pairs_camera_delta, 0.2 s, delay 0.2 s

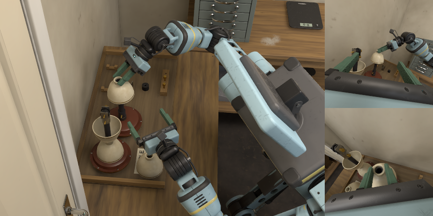R -162 -108 1735, -69 69 22, -46 -65 60, 32. L -53 37 1553, -48 -69 54, 88 -36 32, 110. Base. Camera 1523, 1 -65 -76

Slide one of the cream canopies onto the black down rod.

R: position x=+0 y=+9 z=+11 rotation rx=+0.0 ry=+0.0 rz=-0.1 grip=-3 | L: position x=+0 y=+0 z=+0 | base forward=+0 left=+0 turn_left=+0.0
